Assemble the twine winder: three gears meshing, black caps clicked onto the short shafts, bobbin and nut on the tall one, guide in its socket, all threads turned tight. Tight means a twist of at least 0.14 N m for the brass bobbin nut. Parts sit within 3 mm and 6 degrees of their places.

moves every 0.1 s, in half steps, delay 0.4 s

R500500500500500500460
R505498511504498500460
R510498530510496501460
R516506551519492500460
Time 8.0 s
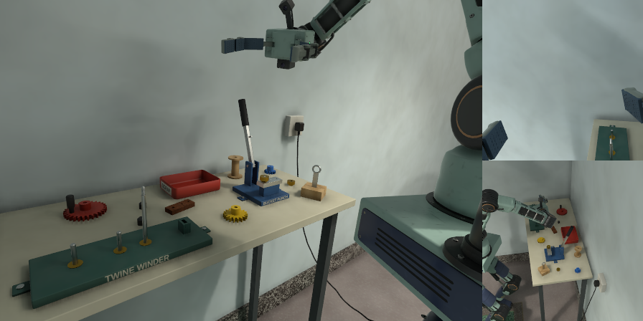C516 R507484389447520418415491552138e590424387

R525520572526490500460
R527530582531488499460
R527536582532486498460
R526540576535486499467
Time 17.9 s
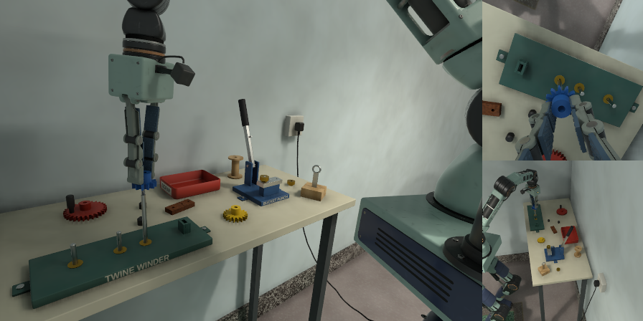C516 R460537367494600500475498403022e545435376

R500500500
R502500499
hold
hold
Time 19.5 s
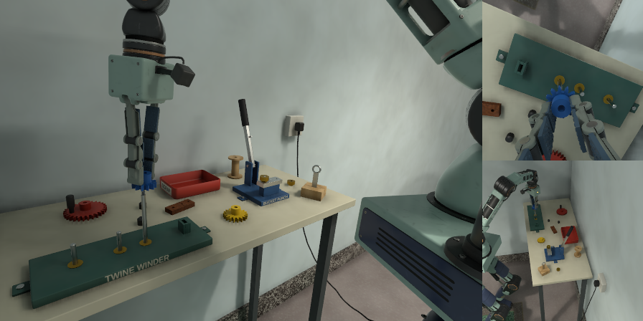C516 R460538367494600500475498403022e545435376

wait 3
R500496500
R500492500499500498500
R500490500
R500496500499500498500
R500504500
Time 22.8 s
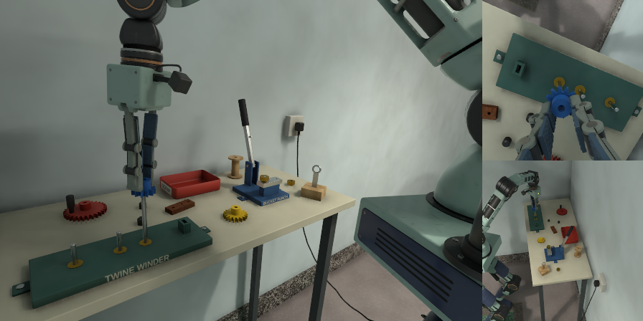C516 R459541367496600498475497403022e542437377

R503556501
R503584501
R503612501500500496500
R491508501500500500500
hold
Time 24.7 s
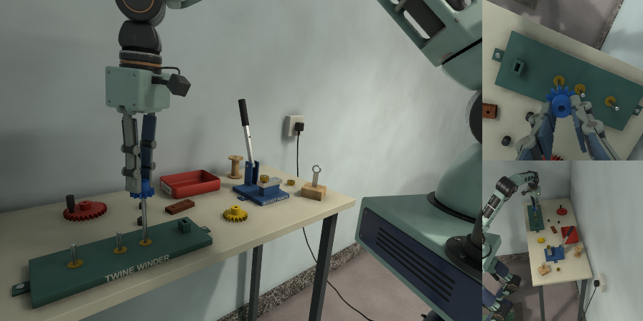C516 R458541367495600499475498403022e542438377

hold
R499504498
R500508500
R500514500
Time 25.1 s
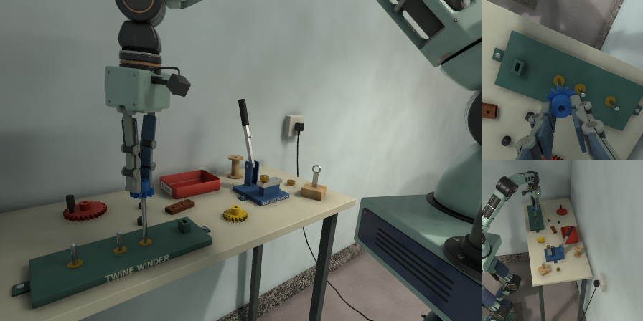C516 R458541367495600499475498403022e542438377

R500518500
R500524500
R498502501
hold
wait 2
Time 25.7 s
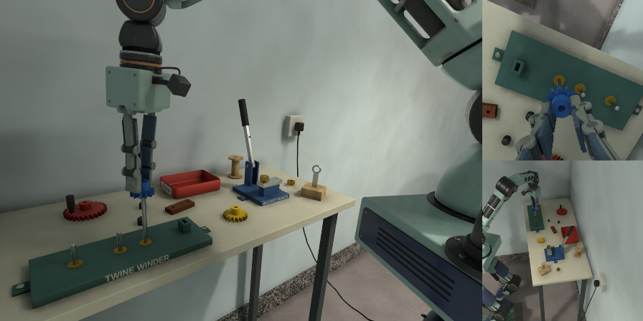C516 R458541367495600499475498403022e542438377

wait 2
R499504498
R499508498
R499514498
R500518500
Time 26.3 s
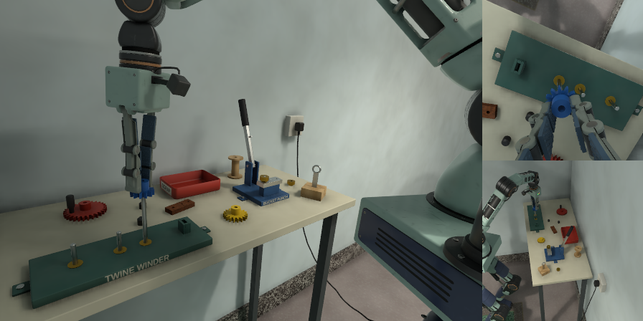C516 R458541367495600499475498403022e542438377

R500522500
R497502499
hold
hold
hold
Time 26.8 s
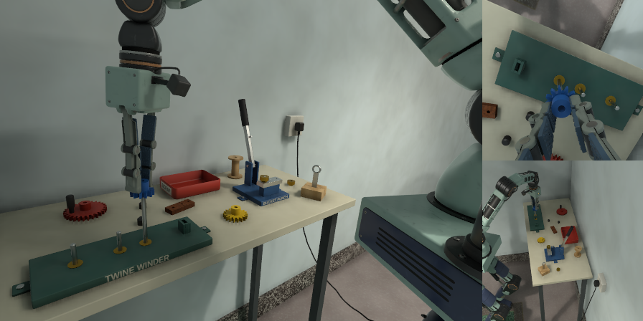C516 R458541367495600499475498403022e542438377

hold
hold
hold
R499504498
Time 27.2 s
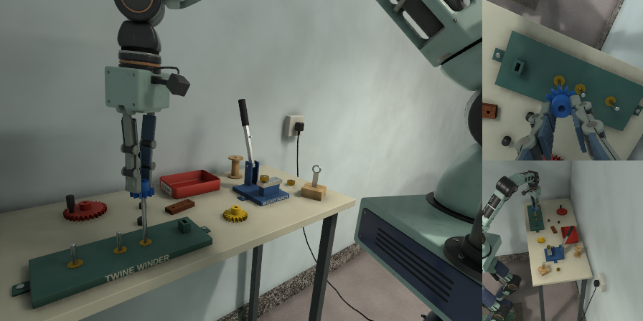C516 R458541367496600499475498403022e542438377

R499510498
R499514498
R500520500499500498500
R500524500
R500530500
R497502499
hold
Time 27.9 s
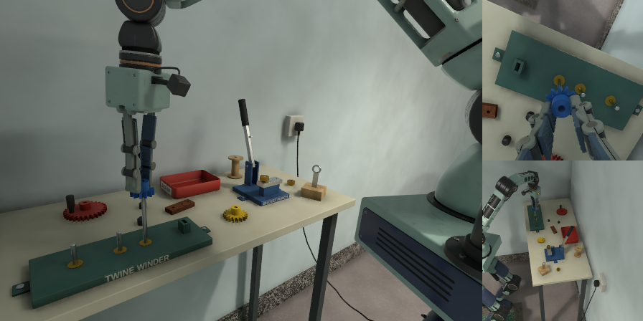C516 R458541367495600499475498403022e541438377

hold
hold
hold
hold
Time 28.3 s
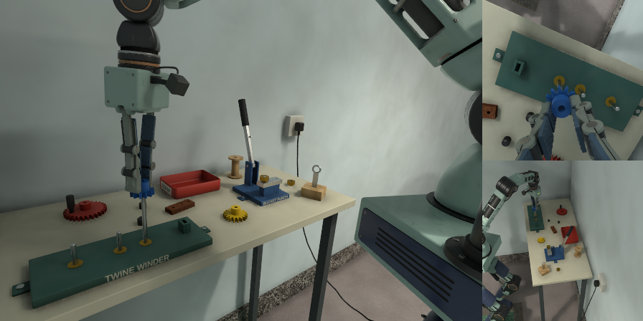C516 R458541367497600499475498403022e541438377

R500504500
R500508500
R500514500
R500518500
R500524500
R500528500
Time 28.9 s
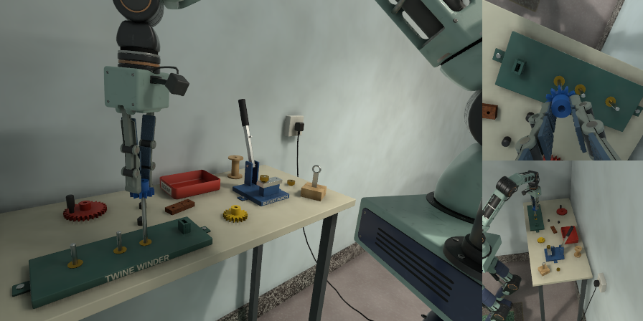C516 R458541367496600499475498403022e541438377

R500534500
R498502501
hold
hold
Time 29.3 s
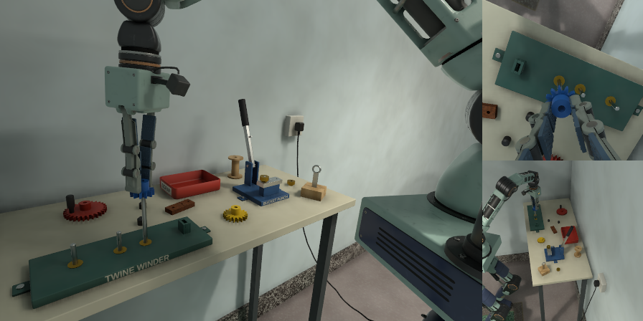C516 R458541367495600499475498403022e541438377

hold
hold
hold
R499506498
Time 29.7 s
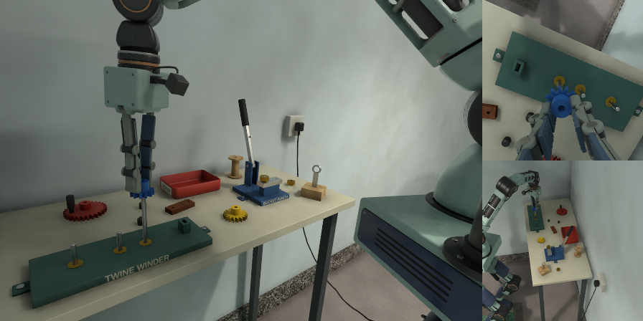C516 R458541367496600499475498403022e541438377

R500510500
R500514500
R500520500
R500524500
R500530500
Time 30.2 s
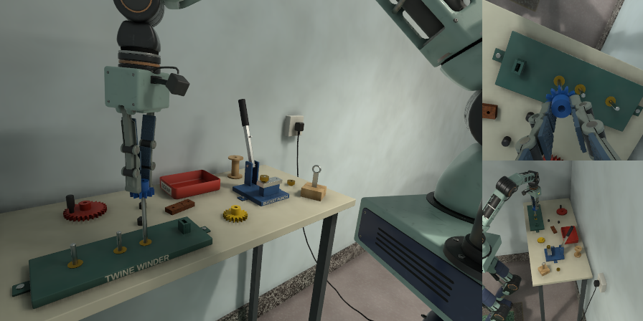C516 R458541367496600499475498403022e541438377

R500534500
R497504499
hold
hold
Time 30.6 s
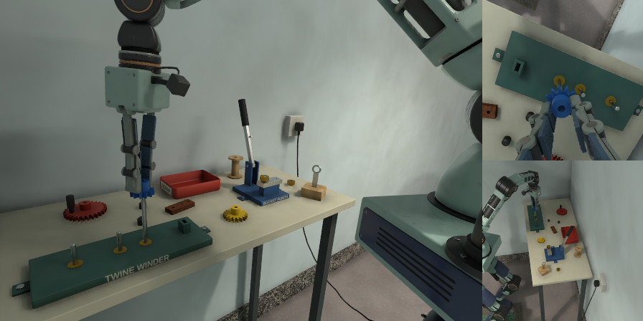C516 R458541367495600499475498403022e541438376

hold
hold
hold
hold
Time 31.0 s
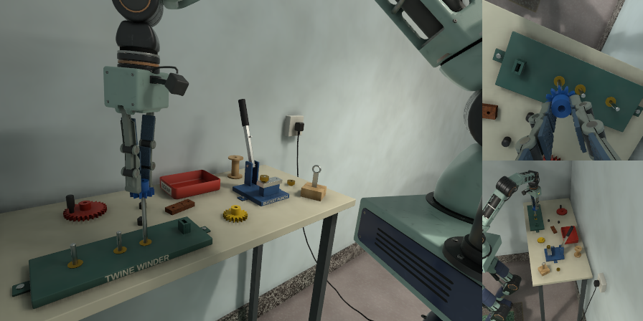C516 R458541367496600499475498403022e541438376

R500508500
R500512500
R500518500
R500522500499500498500
R500528500
R500532500
R502536499
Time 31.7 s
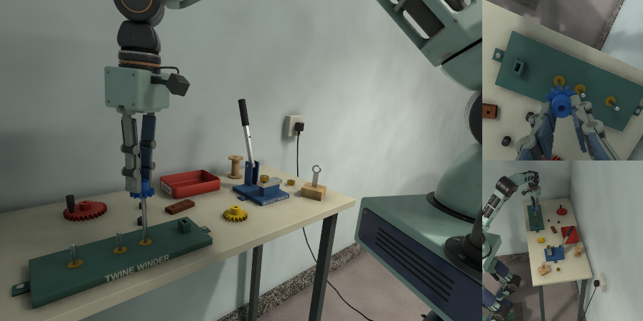C516 R458541367496600499475498403022e541438376

R502542499
R497504499
hold
hold
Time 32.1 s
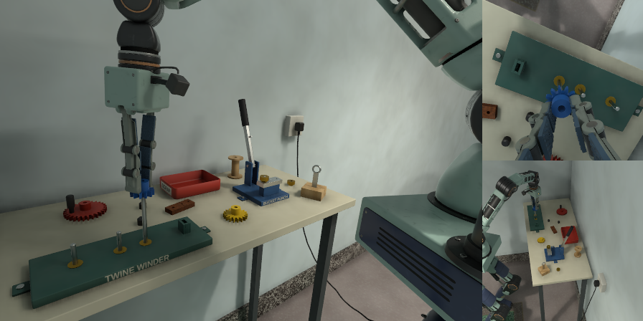C516 R458541367496600499475498403022e541438376

hold
hold
hold
R500502500
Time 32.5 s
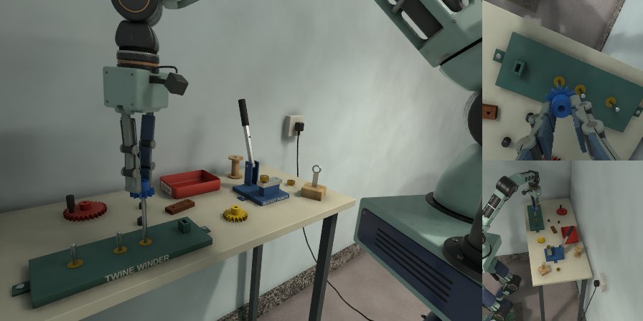C516 R458541367497600499475498403022e541438376

hold
hold
R500500500499500498500
R500504500498500497500
R500508500
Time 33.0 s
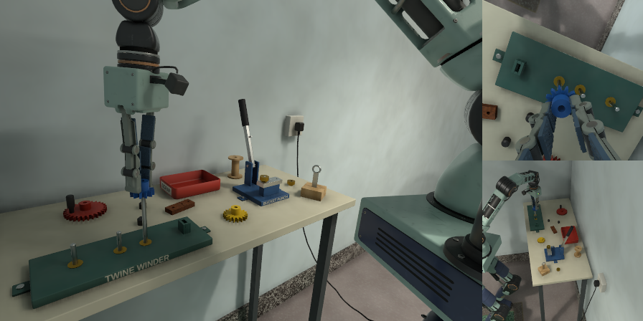C516 R458541367496600499475498403022e541438376

R500512500
R500518500
R500500500
hold
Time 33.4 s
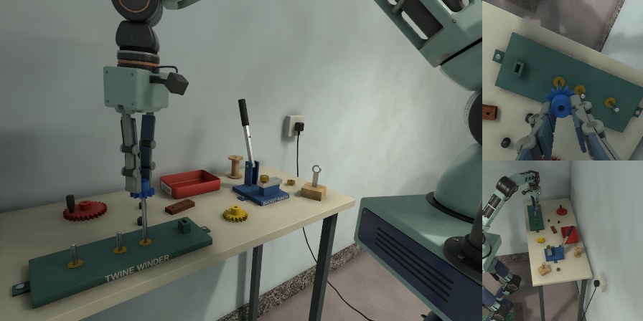C516 R458541367498600498475497403022e541439377

hold
hold
hold
hold
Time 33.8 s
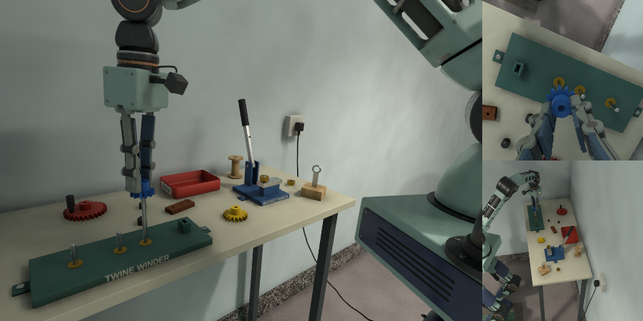C516 R458541367498600498475497403022e541438377

R500500500504500500500
R502498499508500497500
R502496499508500497500
hold
R500502500
R500506500
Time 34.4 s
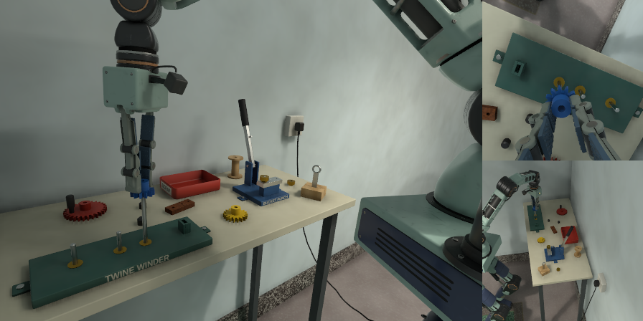C516 R458541367498600500475499403022e540438375

R502510499
R500510500
R500508500
R500508500
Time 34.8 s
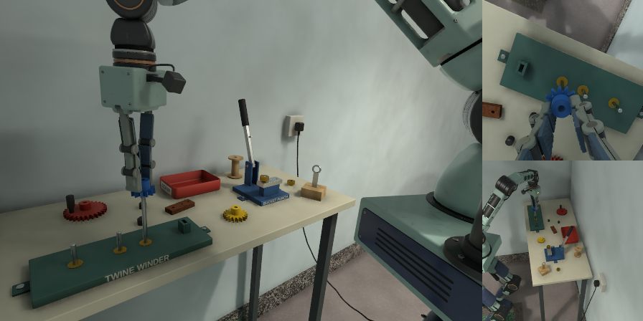C516 R459541367499600502475502403022e540438375

R500506500
hold
hold
R500518500
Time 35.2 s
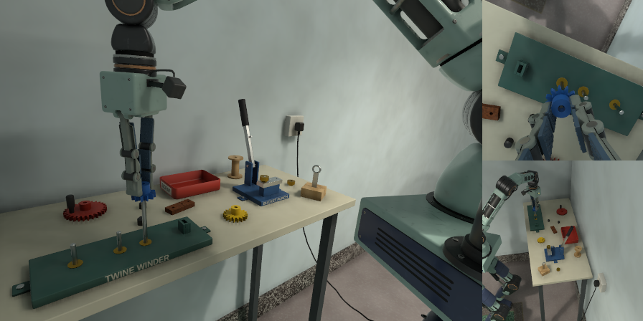C516 R459543367499600502475502403022e539439375

R500538500
R500550500
R500550500
R500550500
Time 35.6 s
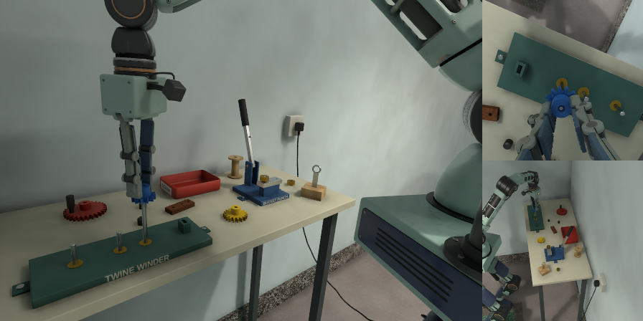C516 R459544367499600502475502403022e539439375

R500548500
R501546502
R501542502
R500532500
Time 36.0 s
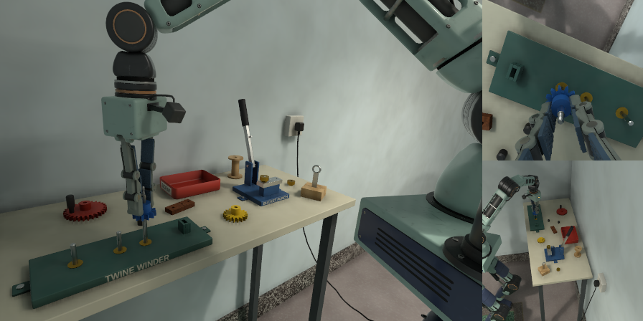C516 R459555367499600502475502403022e535443376

R500520500
hold
hold
R500502500500502500512
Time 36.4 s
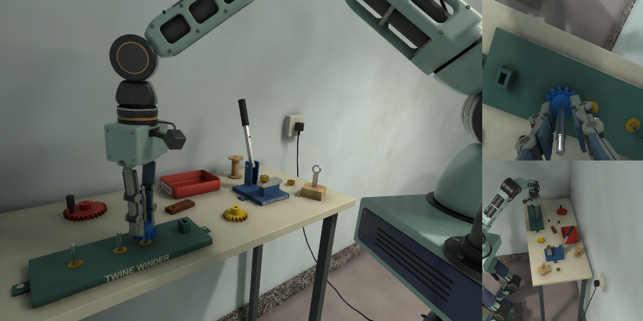C516 R459564367499600502475501403022e532447377

hold
hold
hold
R500496500
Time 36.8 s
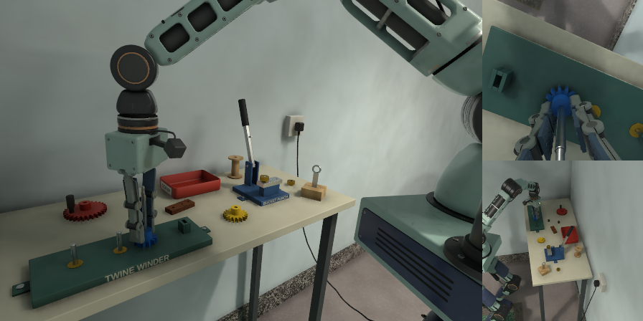C516 R459566367499600502475502403022e531447377

R500466500
R500428500
R502402499
R502396499
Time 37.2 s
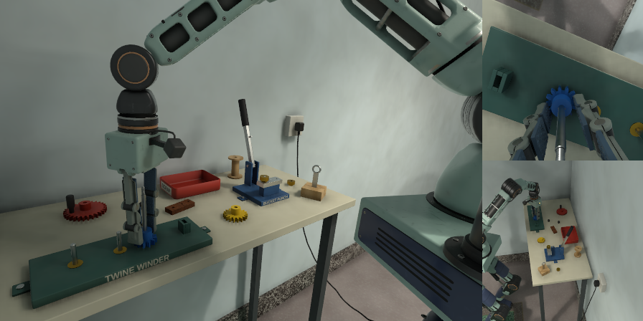C516 R459566367499600502475502403034e532447377

R505408504500500500500
R512428511501502502500
R534458530502504506500e554462506
R559482550504506509500e572454508
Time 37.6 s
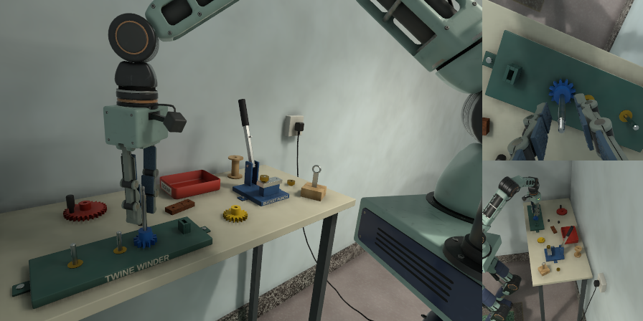C516 R459550367499600502475502403034e538439374

R575504564504510514500
R580520568504512514500
R580534568506512513500
R577542567507512515510
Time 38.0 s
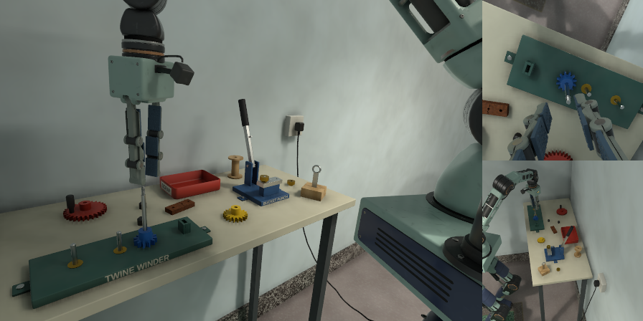C516 R464536371495600503472502404034e550431375

R575546564505512516500
R573550562505510516500
R571560561507510515500
R563564557506510513500
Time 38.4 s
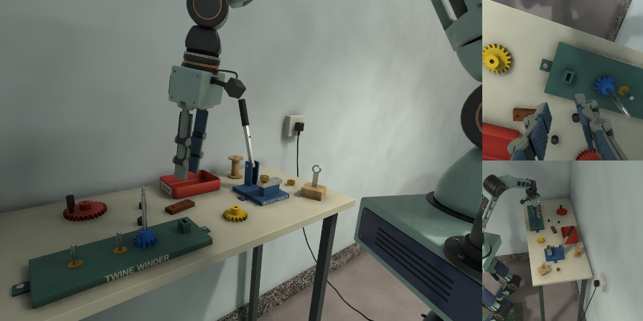C516 R482542386485598508464502407034e566422372

R545560540504508509500
R530552524503506505500
R513530508504504502500
hold
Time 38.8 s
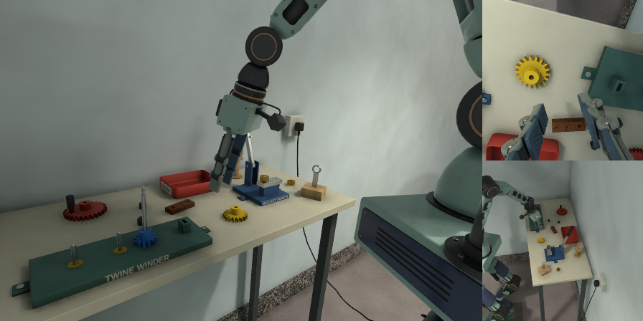C516 R497554399474596514457501410044e571421373

hold
hold
hold
R500500500
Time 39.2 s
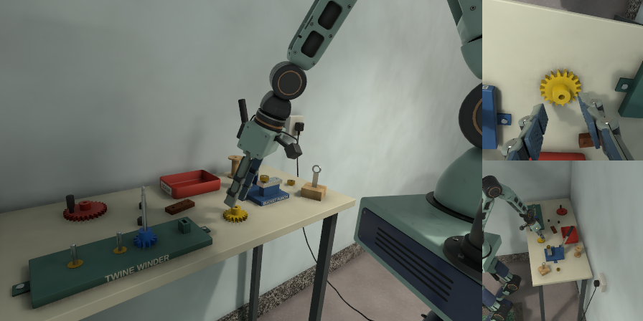C516 R503563403470594517453501411044e566422373

R500508500
R500520500
R500528500
R500528500498500501500
R500520500
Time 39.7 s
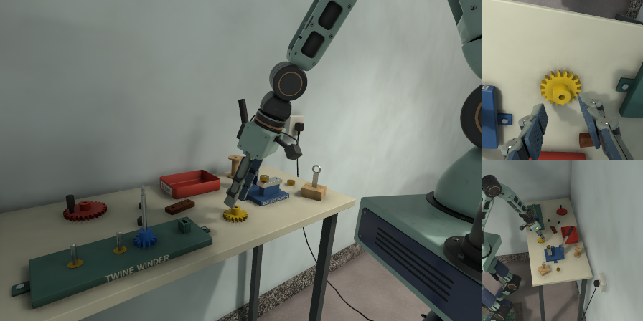C516 R503563403471594517453502412044e565423372

hold
hold
hold
R500500500500500500472
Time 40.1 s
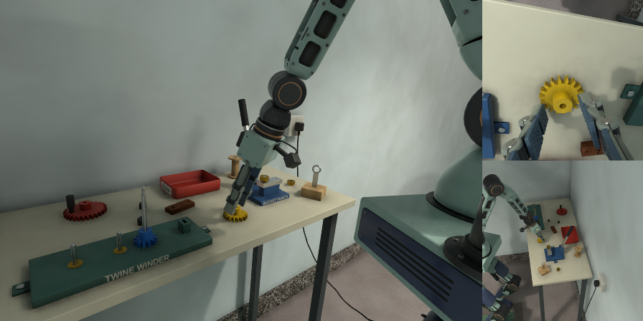C516 R503568403470594516453501412044e560425373

hold
hold
hold
hold
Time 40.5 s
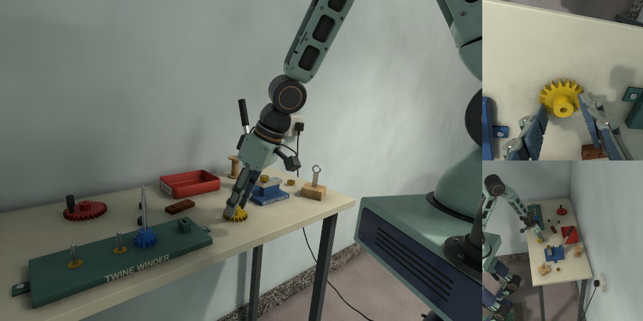C516 R503569403470594516453501412044e560425373

hold
hold
R499500498500500500490
hold
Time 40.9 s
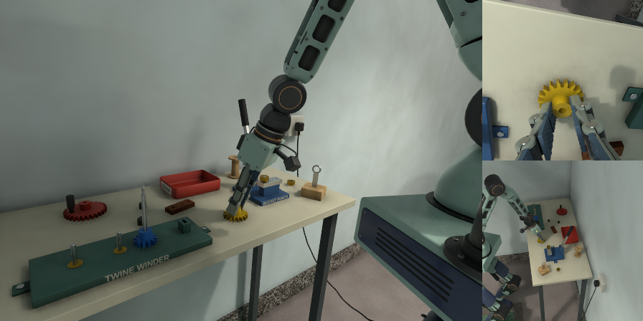C516 R503569403470594516453501412022e560425373

R500500500
hold
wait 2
R500474493500494500500
R497450485500490500500
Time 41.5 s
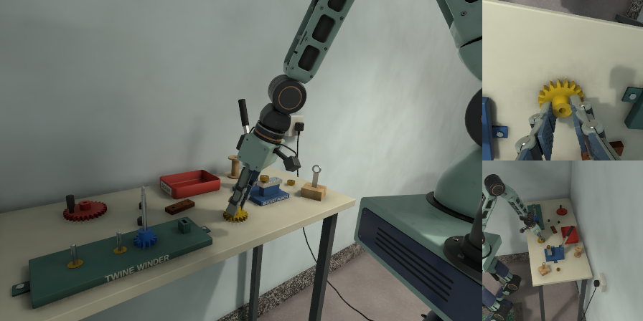C516 R503569403470594516453501412022e560425373

R485442474500484500500
R464450463500480500500
R435460473499476498500
R413470487499472498500
R400478503498470501500
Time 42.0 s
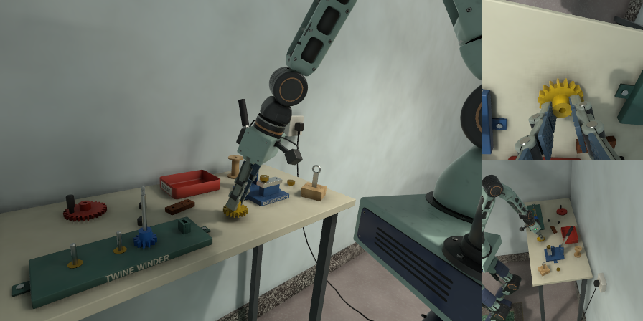C516 R502562401469594515458501409022e569422374

R395482511499470503500
R395484515499468503500
R398486516499468503500
R399488513501468502500
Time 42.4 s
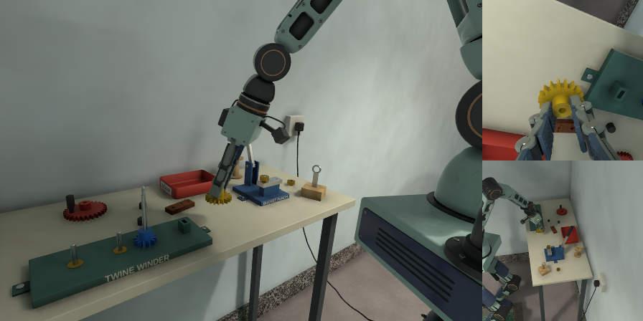C516 R487554396469594509476501403022e568425381

R397488502501466502500
R400490486501466502500
R411490469499468503500e446558520
R436494441500470504500e457540507
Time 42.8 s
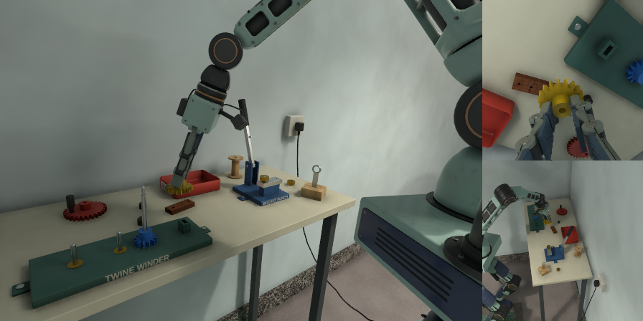C516 R465550400467594500500500400022e559437395

R468500421501472502500
R497502404501472502500
R517506401501470502500
R531510401498472501500
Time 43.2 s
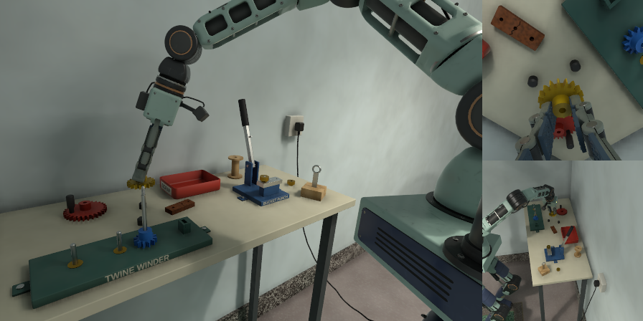C516 R444548396468594492524500403022e547450400

R539512406497474499500
R537514424500478500500
R531516444500484500500
R517510468499492498500
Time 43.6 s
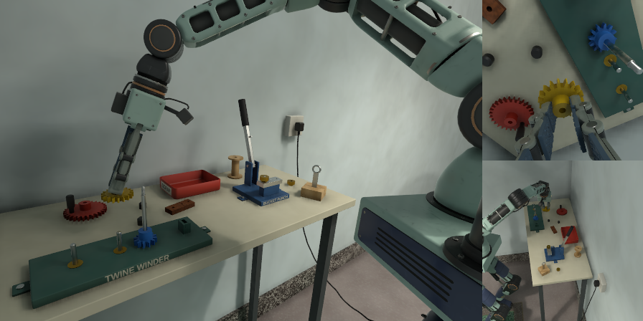C516 R444549375469594486545502411022e545448396

hold
hold
hold
R500502500
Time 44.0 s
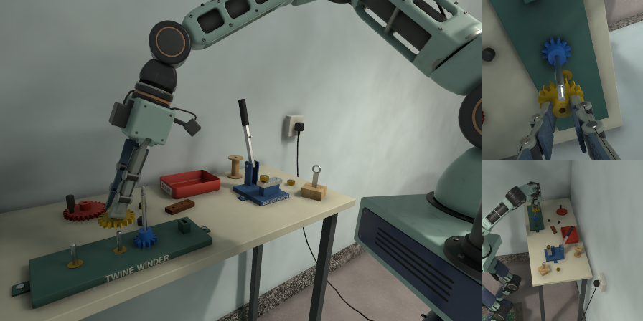C516 R451553360471594482557501418022e545445394

R500506500
R500510500
R501510502
R501510502
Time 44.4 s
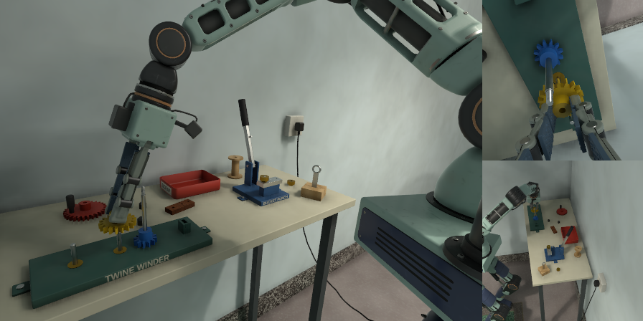C516 R451553360472594481557501418022e545446394

R500512500
R500512500
R500512500
R500510500
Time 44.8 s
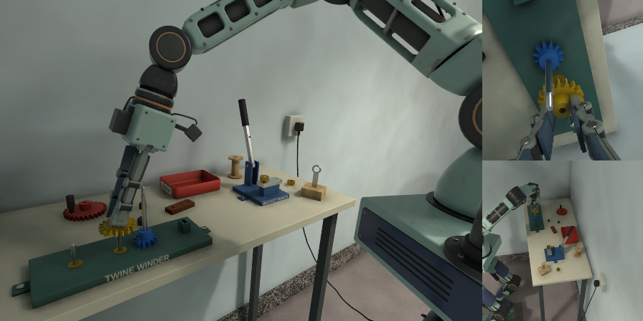C516 R451555360472594481557501418022e545446394

R500510500
R500512500
R500512500
R500510500
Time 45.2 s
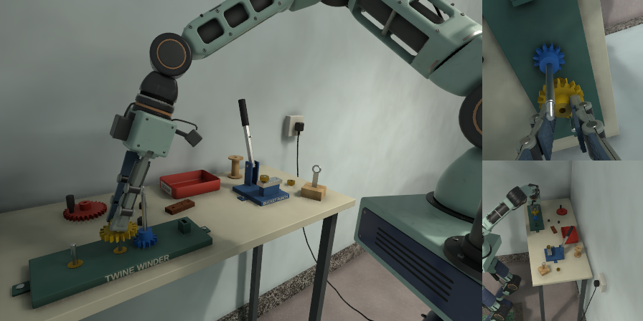C516 R451557360472594481557501418022e543448395

R501510502
R500512500
R500512500e497512509
R500510500e498512508
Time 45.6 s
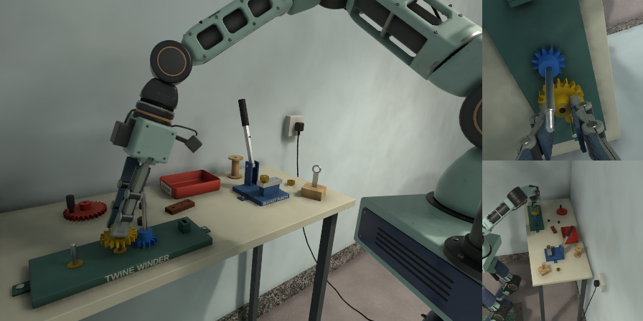C516 R451560360472594481557501418022e543448395

R500510500e497506502
R500512500e496504500
R500512500e496504500
R500510500e496504500
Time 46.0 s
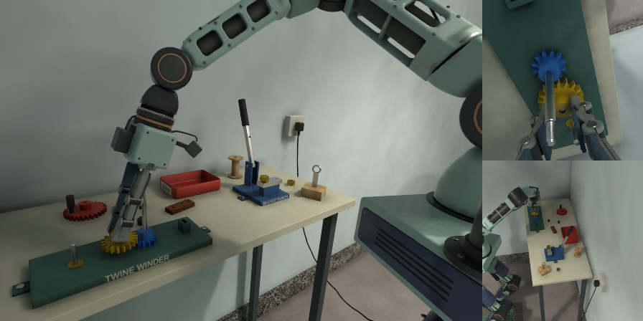C516 R451562360472594481557501418022e542450396

R500506500e497502499
hold
hold
R500502500500500500512
